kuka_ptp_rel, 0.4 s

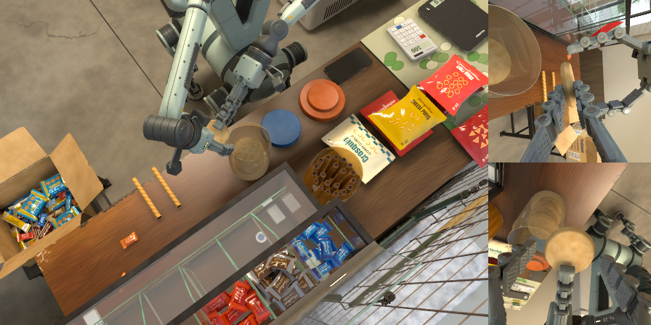R joints 143 -1 129 74 38 105 27, 494 -377 225, -14 39 -91, -96 -26 4, 96. L joints 125 1 -104 96 73 -18 148, 481 -338 225, 31 -85 -43, 14 -40 91, 15. Torso joints 227. Camera 832 -517 1050, -27 18 -94, 59 81 -1

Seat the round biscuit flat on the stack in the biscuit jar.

R: PTP_REL {A1 2.67, A2 2.26, A3 -2.94, A4 4.88, A5 2.93, A6 -3.23, A7 5.08}
R: GRIP(56.3)
L: PTP_REL {A1 0.15, A2 0.03, A3 -0.06, A4 -0.07, A5 0.45, A6 0.11, A7 -0.31}
L: GRIP(12.6)
SET_torso({t1 -1.0})
